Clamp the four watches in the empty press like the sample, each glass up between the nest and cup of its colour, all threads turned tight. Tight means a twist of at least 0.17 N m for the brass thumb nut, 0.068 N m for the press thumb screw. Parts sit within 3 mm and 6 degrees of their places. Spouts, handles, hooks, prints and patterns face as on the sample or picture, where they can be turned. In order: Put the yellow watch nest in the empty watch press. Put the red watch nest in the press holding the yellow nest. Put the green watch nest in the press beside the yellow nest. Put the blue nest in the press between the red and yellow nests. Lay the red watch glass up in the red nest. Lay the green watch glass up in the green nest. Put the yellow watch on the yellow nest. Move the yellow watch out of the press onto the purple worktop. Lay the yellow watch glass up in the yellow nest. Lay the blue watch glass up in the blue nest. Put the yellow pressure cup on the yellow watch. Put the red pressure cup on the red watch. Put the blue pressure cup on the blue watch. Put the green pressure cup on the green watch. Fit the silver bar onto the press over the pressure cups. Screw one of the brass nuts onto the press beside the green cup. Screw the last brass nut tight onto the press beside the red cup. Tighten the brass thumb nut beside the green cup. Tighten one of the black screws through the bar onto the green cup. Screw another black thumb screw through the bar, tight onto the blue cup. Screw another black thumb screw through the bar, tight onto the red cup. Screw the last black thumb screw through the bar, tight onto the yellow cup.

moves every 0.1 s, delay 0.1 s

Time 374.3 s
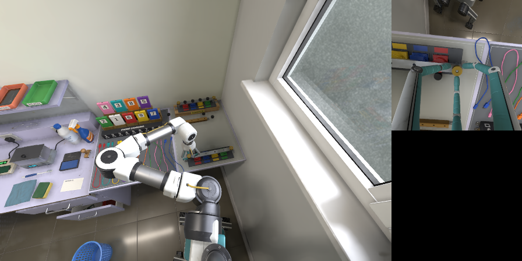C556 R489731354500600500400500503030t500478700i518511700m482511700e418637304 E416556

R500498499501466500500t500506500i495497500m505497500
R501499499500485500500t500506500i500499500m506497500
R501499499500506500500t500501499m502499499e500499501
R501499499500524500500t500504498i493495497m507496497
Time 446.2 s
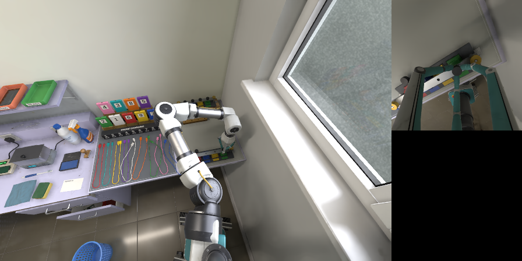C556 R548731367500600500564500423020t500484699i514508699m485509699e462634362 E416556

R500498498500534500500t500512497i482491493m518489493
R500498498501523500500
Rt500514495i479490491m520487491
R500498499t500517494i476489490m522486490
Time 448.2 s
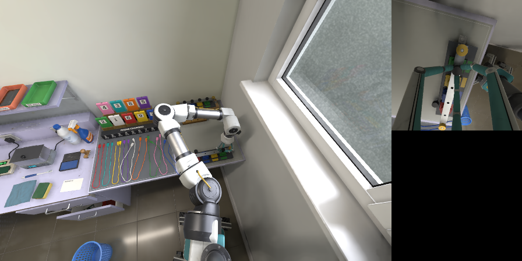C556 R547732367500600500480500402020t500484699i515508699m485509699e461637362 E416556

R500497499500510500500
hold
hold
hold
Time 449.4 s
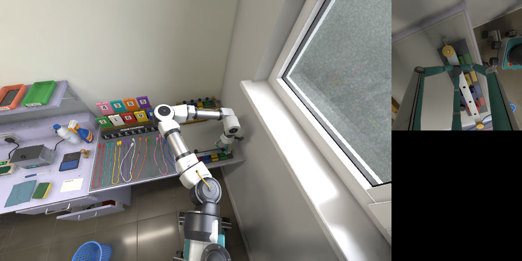C556 R547732367500600500437500422020t500484699i514508699m485508699e461638362 E416556

hold
hold
R500497499500519500500
R500497499500535500500
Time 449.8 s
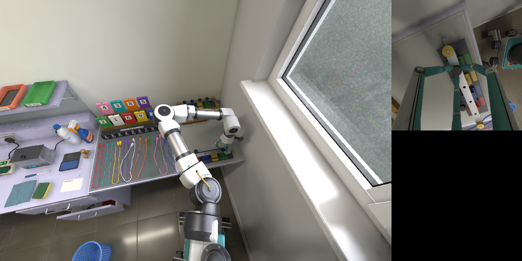C556 R547732367500600500434500425020t500484699i514508699m485508699e460638362 E416556

R500497499501535500500
R500497499501523500500
hold
hold
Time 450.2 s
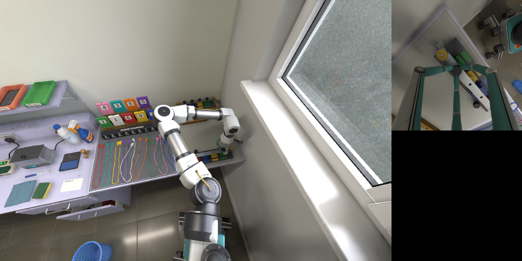C556 R547732367500600500415500448020t500484699i514508699m485508699e460639362 E416556

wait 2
Rt500513496i479491492m519489492
Rt500504499i493497498m507496498
Rt500499500i501500500m499500500
Rt500499500i501501500m499501500
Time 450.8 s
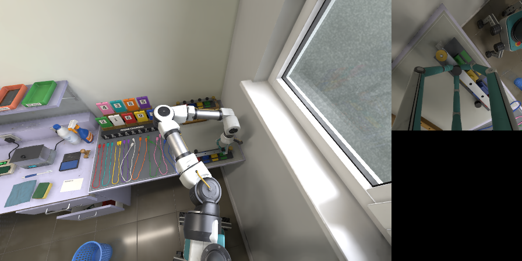C556 R547732367500600500414500449023t500482699i515509700m484509700e460639362 E416556

Rt500499500i501501500m498501500
Rt500498500i501501500m498501500
Rt500496500i504503500m496502500
Rt500496500
hold
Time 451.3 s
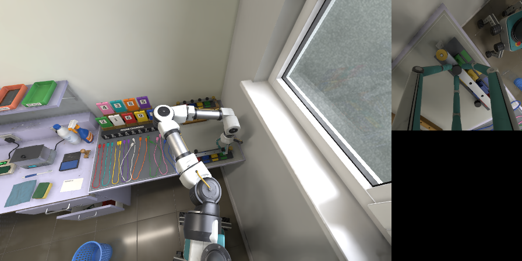C556 R547731367500600500414500449033t500478699i520512700m480511700e460639362 E416556

hold
R501499499500498500500
R501498499500489500500
R501498499500475500500
R501498499500457500500
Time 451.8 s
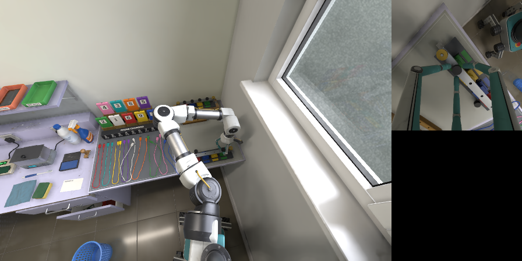C556 R547731367500600500417500444035t500477699i521512700m479511700e460639362 E416556

R501499499500441500500
R501499499500430500500e503493501
R501499499500425500500
R501499498500423500500
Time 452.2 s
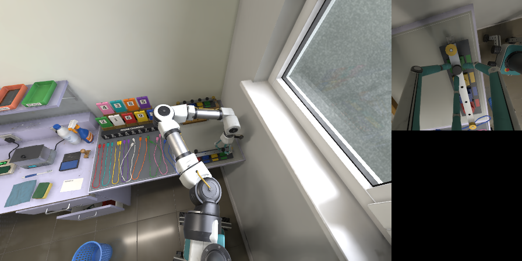C556 R547731367500600500465500406035t500477699i521512700m479511700e461636362 E416556

R501499498500422500500
R501499499500422500500
R501499499500424500500
R501499499500434500500
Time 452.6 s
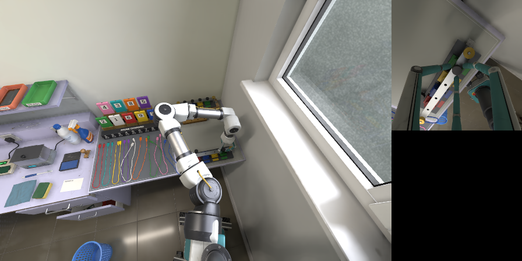C556 R548731367500600500545500411035t500477699i521512700m479511700e462634362 E416556

R501499499500447500500t500503500i497498500m503499500
R501498499500466500500t500505500i495497500m505498500
Ri495497500
R500499499500492500500t500505500i495497500m505497500
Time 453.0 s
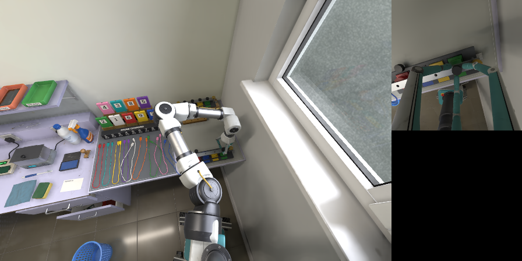C556 R548731367500600500585500448027t500481699i517510700m483510700e462633362 E416556

Rt500505500i495497500m501499500
Rt500501500i498499499m502499499
R501499498t500506498i489494496m511494496
Rt500512495i482489492m519489492
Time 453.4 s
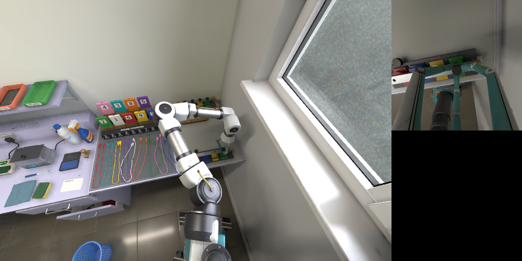C556 R547731367500600500587500452022t500483699i515509700m484509700e462633362 E416556

Rt500513495i482489492m519489493
Rm518490493
Ri482490493
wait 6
R501498498500520500500
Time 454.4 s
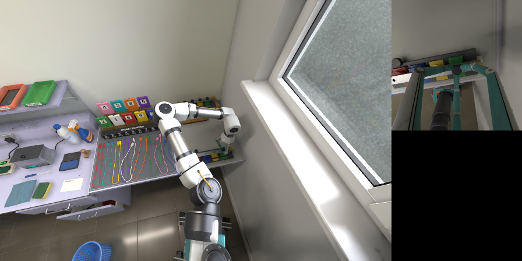C556 R548731367500600500587500451021t500484699i515508699m485508699e462633362 E416556

R501498498500536500500e500503501
R501498498500536500500
hold
hold
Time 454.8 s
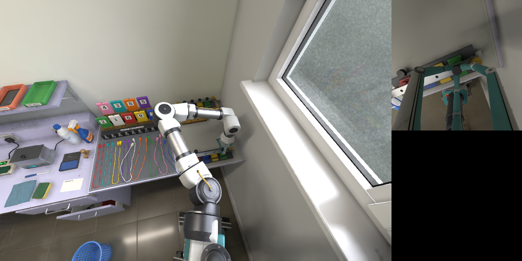C556 R546732367500600500569500428021t500484699i515507699m485509699e461634362 E416556

Ri480493493m516491494
hold
Rt500515495i477492492m518489493
R501498499501504500500t500518494i474490490m522486491
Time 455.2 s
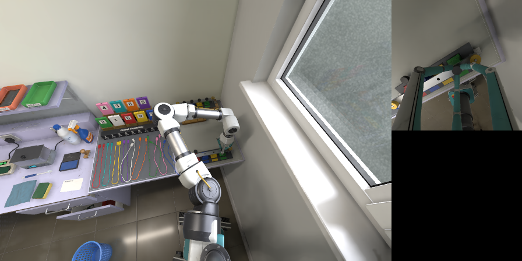C556 R546732367500600500566500425021t500483699i515507699m486509699e461635362 E416556

R501498499501520500500i473489489m523486490
R501499498500535500500
R501499498500534500500m523485490
Rt500516494i475491490m520486491
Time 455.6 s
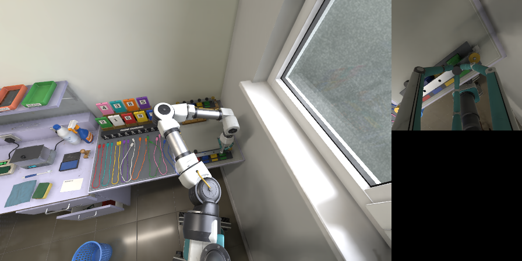C556 R546732367500600500548500412020t500484699i515507699m486509699e460635362 E416556

Rt500518493i472490489m522485490
Ri472491489
Rt500518494
Rm521484490
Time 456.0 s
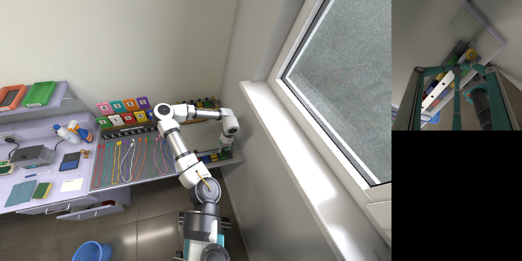C556 R546732367500600500536500407020t500484698i515507699m486509699e460636362 E416556

R501498498500504500500
R501499498500520500500
R501499498500535500500i471492489
R501499499500534500500
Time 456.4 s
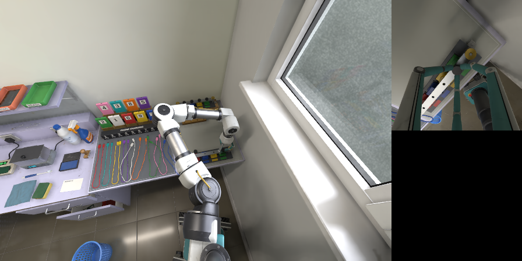C556 R546732367500600500527500404020t500484698i516507699m486509699e460636362 E416556

R501499498500523500500i470494489m520482491
Ri468496489m517480491
Ri468498489m516478491
hold
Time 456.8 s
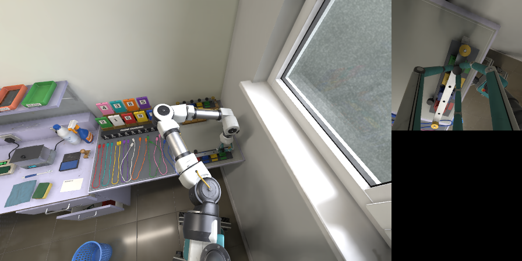C556 R546732367500600500503500400020t500484698i517504699m489512699e460637362 E416556

Rt501518494i466499488m515476491
Rt501513496i478493492m512482494
Rt500505499i491500498m504494498
Rt500499500i500501500m500501500
Ri500502500m498501500
Rt500499500i501502500m498501500
R501499499t500499500i502502500m498501500
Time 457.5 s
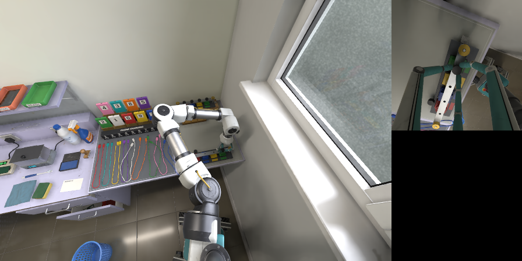C556 R546732367500600500502500400025t500481699i519504699m487513699e460637362 E416556

R501499499t500497500i503503500m497501500
Rt500497499
Ri502502500m497501500
Rt500499500i500503500m497499500
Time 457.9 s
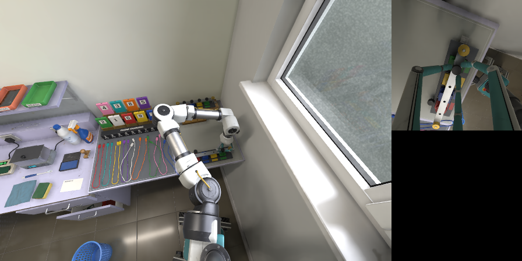C556 R546732367500600500501500400031t500478698i522507700m484514699e460637362 E416556

Rt500499501i499504500m497498500
Rm497498500
Rt500499501i499502500
hold
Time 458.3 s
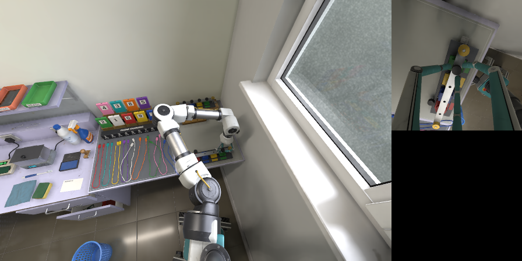C556 R546732367500600500501500400034t500476700i521511700m480512699e460637362 E416556

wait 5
R501495500t500499500i500501500m499500501
R500491501501499501500
R498486507501495501500m499500500
R494484516501490500500
R488487533501483500500
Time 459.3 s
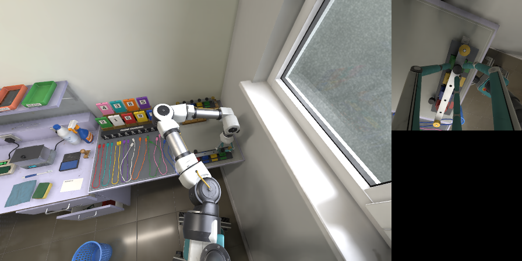C556 R546730368500600500504500400036t500476700i521512700m479512700e459636361 E416556

R482492549502477499500
R478496563502473499500
R475498571503472499500
R472498576503471500500
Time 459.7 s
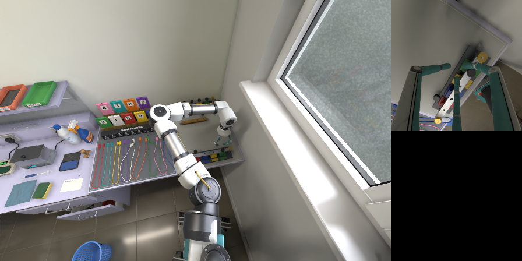C556 R540728384501600502527501404036t500476700i521512700m479512699e456636359 E416556

R471499577503472500500e502503502
R471498578503471499500e507502505
R472499578504471499500
R472498578504471498500
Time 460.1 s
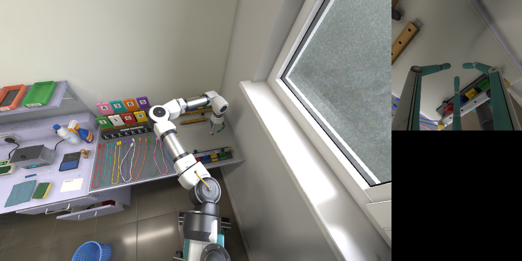C556 R531728408500600504556503417036t500476700i521512700m479512699e456636360 E416556

R472499578504472498500
R471499577504472498500
R472499576504472498500
R474501572504472498500e532515519
